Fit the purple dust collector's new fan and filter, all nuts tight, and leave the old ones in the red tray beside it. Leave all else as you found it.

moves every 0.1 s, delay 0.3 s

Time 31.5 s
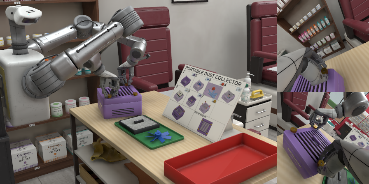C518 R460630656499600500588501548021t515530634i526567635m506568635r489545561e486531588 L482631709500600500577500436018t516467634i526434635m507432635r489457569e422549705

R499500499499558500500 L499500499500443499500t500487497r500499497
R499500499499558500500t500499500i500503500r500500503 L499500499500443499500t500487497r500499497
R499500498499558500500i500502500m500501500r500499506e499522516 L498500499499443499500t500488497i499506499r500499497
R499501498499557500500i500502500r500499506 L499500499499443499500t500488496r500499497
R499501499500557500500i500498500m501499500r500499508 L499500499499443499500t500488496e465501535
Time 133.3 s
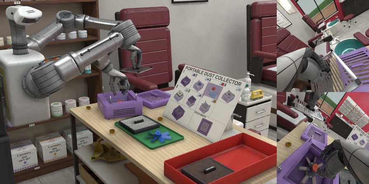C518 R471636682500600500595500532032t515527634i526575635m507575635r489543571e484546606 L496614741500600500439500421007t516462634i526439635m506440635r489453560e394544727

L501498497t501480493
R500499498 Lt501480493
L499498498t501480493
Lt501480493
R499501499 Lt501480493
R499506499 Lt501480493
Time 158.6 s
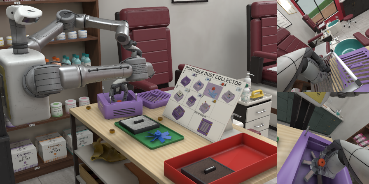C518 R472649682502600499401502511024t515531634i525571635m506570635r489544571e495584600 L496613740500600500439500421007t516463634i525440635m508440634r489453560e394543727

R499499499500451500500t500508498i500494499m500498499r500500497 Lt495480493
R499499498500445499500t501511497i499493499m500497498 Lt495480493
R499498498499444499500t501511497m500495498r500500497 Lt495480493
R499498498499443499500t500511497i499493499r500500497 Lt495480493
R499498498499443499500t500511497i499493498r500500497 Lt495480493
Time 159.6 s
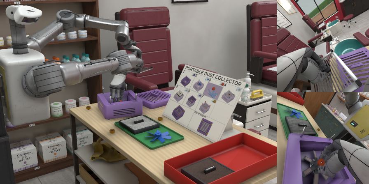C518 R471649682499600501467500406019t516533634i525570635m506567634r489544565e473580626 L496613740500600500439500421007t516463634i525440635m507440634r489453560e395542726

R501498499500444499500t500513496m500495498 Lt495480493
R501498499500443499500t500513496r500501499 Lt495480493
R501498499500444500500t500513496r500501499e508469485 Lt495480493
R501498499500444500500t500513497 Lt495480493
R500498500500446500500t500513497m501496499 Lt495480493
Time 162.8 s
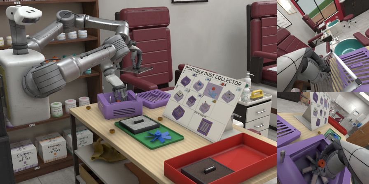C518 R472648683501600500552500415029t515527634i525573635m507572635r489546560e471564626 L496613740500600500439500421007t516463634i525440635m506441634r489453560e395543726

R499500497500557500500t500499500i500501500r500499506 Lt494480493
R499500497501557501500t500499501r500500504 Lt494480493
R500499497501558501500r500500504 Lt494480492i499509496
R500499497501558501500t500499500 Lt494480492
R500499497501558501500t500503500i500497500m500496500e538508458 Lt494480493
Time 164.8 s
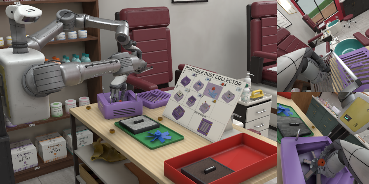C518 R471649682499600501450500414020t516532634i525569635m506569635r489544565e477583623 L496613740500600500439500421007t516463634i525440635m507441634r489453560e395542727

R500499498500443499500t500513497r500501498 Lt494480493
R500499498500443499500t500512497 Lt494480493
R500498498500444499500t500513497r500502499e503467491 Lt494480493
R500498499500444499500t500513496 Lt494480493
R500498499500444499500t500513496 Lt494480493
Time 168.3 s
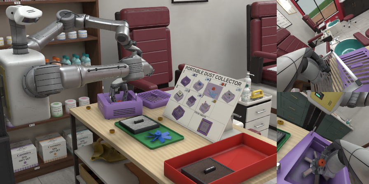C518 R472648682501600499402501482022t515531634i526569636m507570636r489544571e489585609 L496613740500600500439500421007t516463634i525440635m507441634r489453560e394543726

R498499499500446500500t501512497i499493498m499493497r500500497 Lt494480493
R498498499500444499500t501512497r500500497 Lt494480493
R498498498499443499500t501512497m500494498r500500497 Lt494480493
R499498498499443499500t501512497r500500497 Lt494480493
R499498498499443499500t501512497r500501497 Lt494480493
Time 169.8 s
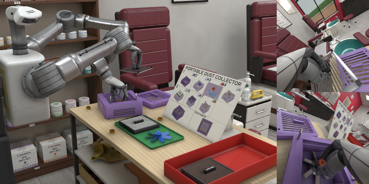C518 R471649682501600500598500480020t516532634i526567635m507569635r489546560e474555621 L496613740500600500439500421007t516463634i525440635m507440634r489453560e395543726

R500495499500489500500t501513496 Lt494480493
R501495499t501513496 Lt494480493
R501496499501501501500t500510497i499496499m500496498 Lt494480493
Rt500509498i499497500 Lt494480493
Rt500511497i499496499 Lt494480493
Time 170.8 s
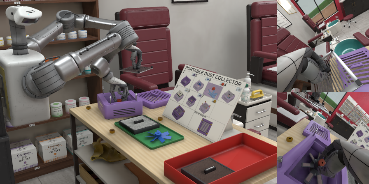C518 R471647682500600500595500532020t515532634i525567635m507569635r489547560e481548610 L496613740500600500439500421007t516463634i525440635m507440634r489453560e395543726

R500484498t500512497 Lt494480493
R499478498t500508498i500497499m500496498 Lt494480493
R502478499t500508498m500496499 Lt494480493
R506483498500501500500t500508498 Lt494480493
R516488497500503500500t500508498i499496499 Lt494480493
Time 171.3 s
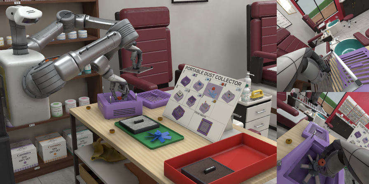C518 R471642682500600500595500532020t516532634i525568635m507569635r489547560e481546609 L496613740500600500439500421007t516463634i525440635m507440634r489453560e395543726

R527490496500504500500t500508498 Lt494480493
R538493495500506500500t500508498 Lt494480493
R546495494500507500500t500508498 Lt494480493
R550498494500507500500t500508498 Lt494480493
R550500494500507499500t500508498 Lt494480493
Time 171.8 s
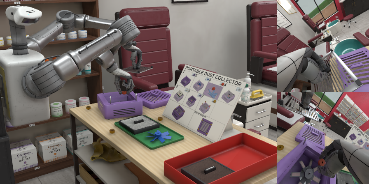C518 R480635681500600500596500527021t516532634i526568635m507570635r489547560e483542604 L496613740500600500439500421007t516463634i525440635m507440634r489453560e395543726

R546506494501507499500t500508498 Lt494480493
R541510494501506499500t500509498m499495498 Lt494480493
R534517495501506500500t500511497i499495499m499494497 Lt494480493
R528522496500505500500t500512497i499494499 Lt494480493
R521529497500505499500t500512497m500493498 Lt494480493
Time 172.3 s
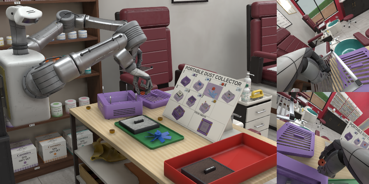C518 R506636679500600500599500515021t516532634i526568635m507570635r489547560e490546597 L496613740500600500439500421007t516463634i525440635m507440634r489453560e394543726

R516535497501506499500t500513496i499494498m500493498 Lt494480493
R509534498501505499500t500513496 Lt494480493
R504530498500504499500t500513496e498521512 Lt494480493
R501521499500503500500t500512497 Lt494480493
R500513499t500510497i500495499m500494498 Lt494480493
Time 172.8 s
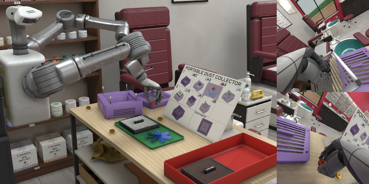C518 R519651677500600500600500504020t516533634i525568635m507569635r489547560e493557598 L496613740500600500439500421007t516463634i525440635m507440634r489453560e394543726

R499507498t500505499i500498500m500497499 Lt494480493
R499502498501500499500t500500499i500501500m500501500 Lt494480493
Rt500499500 Lt494480493
Rm500501500 Lt494480493
Rt500499500i500501500m500501500 Lt494480493
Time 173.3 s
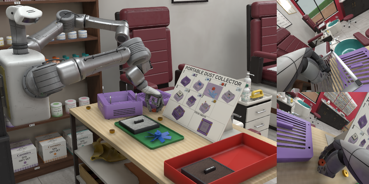C518 R519660677500600500600500501021t516532634i526568636m507569635r489547560e493564601 L496613740500600500439500421007t516463634i525440635m507440634r489453560e394543727

R500499499t500499500i500502500m500502500 Lt494480493
Rt499497500i500504500m500504500 Lt494480493
Ri500504500r500499502 Lt494480493
Rr500498505 Lt494480493
R499495499t500498500i500502500r500497507 Lt494480493
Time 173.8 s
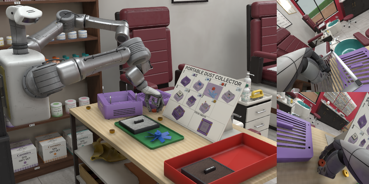C518 R519660677500600500600500501025t515530634i526571635m507572635r489547560e493564601 L496613740500600500439500421007t516463634i525440635m507440634r489453560e394543726

R499491499r500498507 Lt494480493
R499482499500499500500t499496500i500503500m500503500r500499505 Lt494480493i499507497
R498472498500498500500i500503500r500500503 Lt494480493
R494466499500496500500r500500502 Lt494480493
R489464499500495500500 Lt494480493
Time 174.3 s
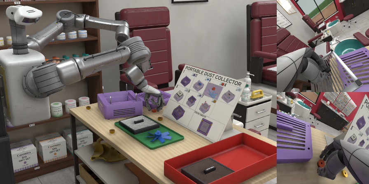C518 R519658677500600500600500501032t515527634i526575635m507575635r489544568e493563601 L496613740500600500439500421007t516463634i525440635m507440634r489453560e394543726

R484467500500495501500 Lt494480493
R478472501500495501500 Lt494480493
R470478502500495500500 Lt494480493
R463482502499495500500 Lt494480493m499511494
R456488503499494500500 Lt494480493
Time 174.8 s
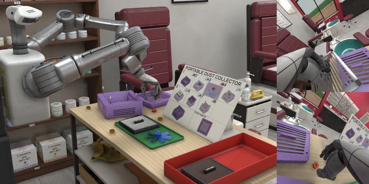C518 R514641678500600501600500509038t514524634i526577635m507578635r489543571e492552597 L496613740500600500439500421007t516463634i526440635m507440634r489453560e394543726

R452493504500493500500 Lt494480493
R451499503500493501500 Lt494480493
R451502503500493501500 Lt494480493
R456504503500494501500 Lt494480493
R462504502500495500500 Lt494480493
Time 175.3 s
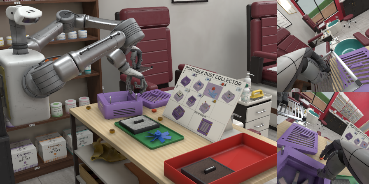C518 R492634680501600501598499520038t514524634i526578635m507578635r489543571e487544599 L496613740500600500439500421007t516463634i526440635m508440634r489453560e394543726

R472503501500496500500e490499512 Lt495480493
R482502500 Lt495480493
R491500499500499501500 Lt495480493
Lt495480493
Lt495480493
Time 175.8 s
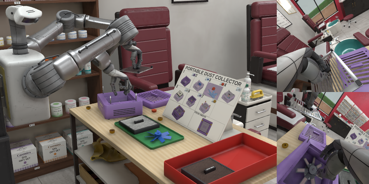C518 R473637682501600501596499529038t514524634i526577635m507578635r489543571e481542607 L496613740500600500439500421007t516463634i526440635m508440634r489453560e395543726

Lt495480493
Lt495480493
R500500499500501500500 Lt495480493
R500501499500503500500 Lt495480493
R499502499500507500500 Lt495480493
R499503498500511500500 Lt495480493
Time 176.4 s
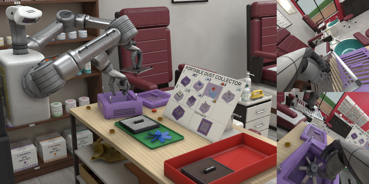C518 R471637682500600500595500530038t514524634i526577635m507578635r489543571e480541608 L496613740500600500439500421007t516463634i526440635m508440634r489453560e395543726

R500506498500515500500 Lt495480493i498507498
R500508499500517500500 Lt495480493
R500510499500518499500 Lt495480493
R499513498500518499500 Lt495480493
R500517498500514500500 Lt495480493
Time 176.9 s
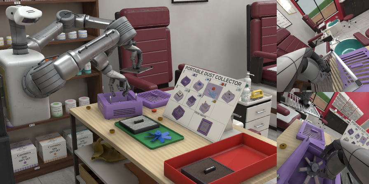C518 R471639682500600500599500514038t514524634i526577635m507578635r489543571e479544611 L496613740500600500439500421007t516463634i526440635m508440634r489453560e395543726

R500522499500509500500 Lt495480493
R500522499 Lt495480493
R500516499m500499500 Lt495480493
R499508498500500500500t501504500i500496500m500496500 Lt495480493
R499503498t501507500i500493500m500492500 Lt495480493
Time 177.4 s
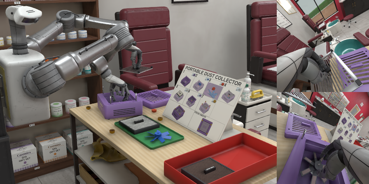C518 R471648682500600500599500487038t514524634i526577635m507578635r489543571e476552618 L496613740500600500439500421007t516463634i525440635m508441634r489453560e395543726

Rt502510500i500490500 Lt495480493
Rt500503500i500495500m500495500 Lt495480493
Rt500499500i500499500m500499500 Lt496480493
Rt500506498i499497499m500496498r500500499 Lt496480493
Rt501514496i499495498m500494497r500500497 Lt496480493
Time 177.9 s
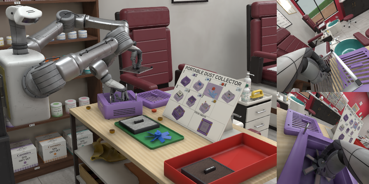C518 R471653682500600500599500486026t515529634i526572636m507572636r489543571e476555620 L496613740500600500439500421007t516463634i525440635m508441634r489453560e395543726

R500495499t501517496i499493498m500493497 Lt496480493
R500489498t501516496i499493498r500500497 Lt496480493
R500479498t501516496i499492498m500492498r500500497 Lt496480493
R500470499t501515496r500500497 Lt496480493
R499465499t501515496r500500497 Lt496480493
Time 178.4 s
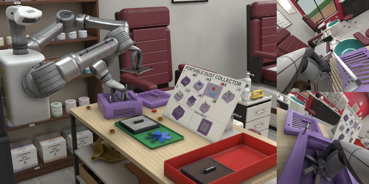C518 R471652682500600500599500486024t515530634i526570635m507570635r489544569e476555620 L496613740500600500439500421007t516463634i525440635m508441634r489453560e395543726

R500463498t501516496r500501497 Lt496480493
R503465494t501516496m499492497r500501497 Lt496480493
R506468490t501516496r500501497 Lt496480493
R513471483t501515496r500501498 Lt496480493
R521475475500501500500t501515496 Lt496480493
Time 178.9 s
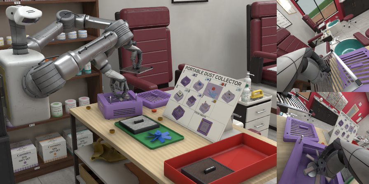C518 R471637682500600500599500486024t515530634i526570635m507570636r489544564e475546616 L496613740500600500439500421007t516463634i525440635m508441634r489453560e395543726

R528478467t501515496r500502499 Lt496480493
R532482461t501515496i498491498e519485460 Lt496480493
R534487458t501515496 Lt496480493
R535490457499501500500t501515496 Lt496480493
R536492457t501515496 Lt496480493
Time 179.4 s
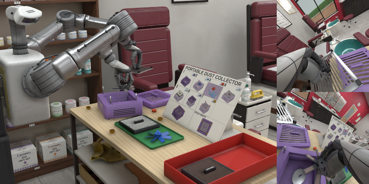C518 R480623672500600501599500485023t515531634i526570635m506570635r489546561e481535602 L496613740500600500439500421007t516463634i525440635m508441634r489453560e395543726

R536495457t501515496 Lt496480493
R536497456500501500500t501515496 Lt496480493
R536498456t501515496 Lt496480493
R536498456t500515496e509503455 Lt496480493
R536499457499501500500t500515496e506502457 Lt496480493
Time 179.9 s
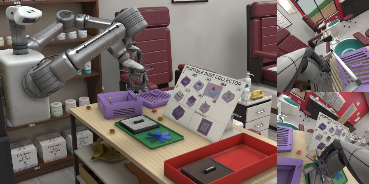C518 R499618649500600500599500485023t515531634i526570636m506570635r489547560e491531576 L496613740500600500439500421007t516463634i525440635m508441634r489453560e394543726

R536500457t500515496e505505458 Lt496480493
R535501457t500515496e504508458 Lt496480493
R536502457500501499500t500515496e502509459 Lt496480493
R536502457t500515495e500510461 Lt496480493
R536503457t500515495e499511463 Lt496480493
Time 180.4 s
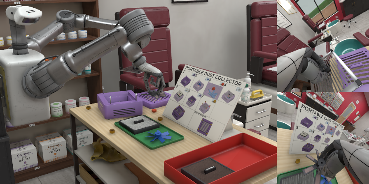C518 R518618626499600500599501484023t515531634i526570636m506570635r489547560e495532550 L496613740500600500439500421007t516463634i525440635m508441634r489453560e395543726

R535503457500501500500t500515496e497511465 Lt496480493
R535503458t500515496 Lt496480493
R535504458500501499500t500515496m500493497 Lt496480493
R535504458500501499500t500516496 Lt496480493
R535504457t500516496 Lt496480493
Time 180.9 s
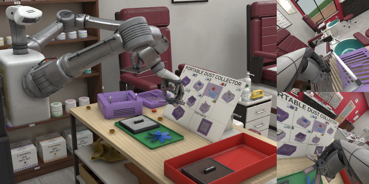C518 R538620603499600500598500482023t515530634i526570636m506569635r489547560e494536528 L496613740500600500439500421007t516463634i525440635m508441634r489453560e395543726

R535504457500501499500t500516496e496510480 Lt496480493
R535505458t500516495e497509484 Lt496480493
R535505459t500516495e498510487 Lt496480493
R535505458500501499500t500516495e499511489 Lt496480493
R535506458t499516496e500511492 Lt496480493
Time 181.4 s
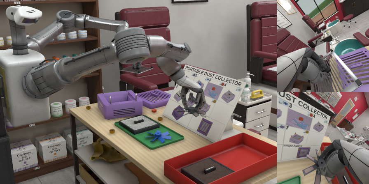C518 R557623580499600500598501481023t515530634i526570636m506569635r489547560e490543512 L496613740500600500439500421007t516463634i525440635m508441634r489453560e395543726

R534506458t499515496 Lt496480493
R534508459500501499500t499515496 Lt497480493
R534510460t499516496 Lt497480493
R532514462t499516496 Lt497480493
R530517465501501499500t499516496 Lt497480493
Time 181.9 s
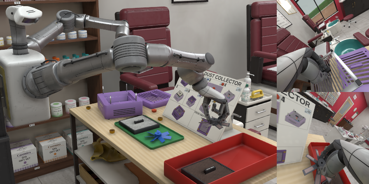C518 R576627557499600500598501480023t515530634i526570636m506569635r489547560e489548505 L496613740500600500439500421007t516463634i525440635m508441634r489453560e395543726

R523520473t499516495 Lt497480493
R516521482t499516495 Lt497480493
R508524491t499516495 Lt497480493
R502529498t499515496 Lt497480493
R499532501t499515496 Lt497480493
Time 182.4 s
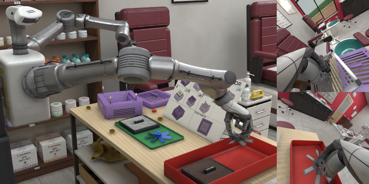C518 R592635537499600500598501479023t515530634i526570636m506569635r489547560e492558506 L496613740500600500439500421007t516463634i525440635m508441634r489453560e395543726

R498533502t499515496m501494498e509515512 Lt497480493
R498527501t499516496 Lt497480493
R498517501t499514496i499492497 Lt497480493
R498508501t499506499i499496499m500497499 Lt497480493
R498502501t500500499i500501500m499500500 Lt497480493
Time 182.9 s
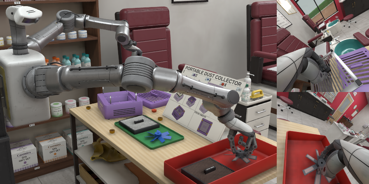C518 R595652534499600500598501479023t515530634i526570636m506569635r489547560e496565509 L496613740500600500439500421007t516463634i525440635m508441634r489453560e394543727

Rt500499500 Lt497480493
R498499500i500501500m499501500 Lt497480493
Rt500499500i500501500m500501500 Lt497480493
Rt500499500i500502500m500503500 Lt497480493
Rt499496500i500504500m500504500 Lt497480493
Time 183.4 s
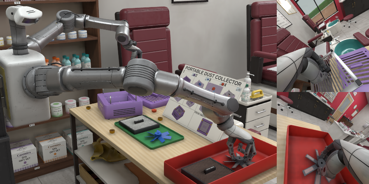C518 R595657534500600501598500479026t515528634i526571636m506570635r489547560e497568510 L496613740500600500439500421007t516463634i525440635m508441634r489453560e394543726

Rt500497500 Lt497480493
R498498501t500498500i500503500m500503500r500498504 Lt497480493
R497497502r500499506 Lt497480493
Rt500501500r500499506 Lt497480493
R497498501m501501500r500499506 Lt497480493
